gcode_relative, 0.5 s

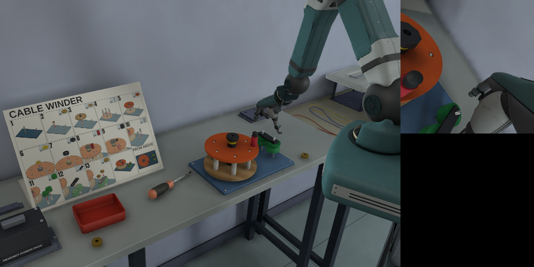R 427 -251 141, -7 -19 -98, 94 -34 0, 68, tips 15 -10 124, 15 103 125, 6 43 74. Base. Camera 41 937 787, 42 -76 -49, -86 -50 3

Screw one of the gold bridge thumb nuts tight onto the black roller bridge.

G91 G1 X10.7 Y31.7 Z30.6 A0.5 B-0.1 C3.6 S49.0
M100 (thumb) 0.0 13.1 0.7
M100 (index) 0.0 -12.5 0.5
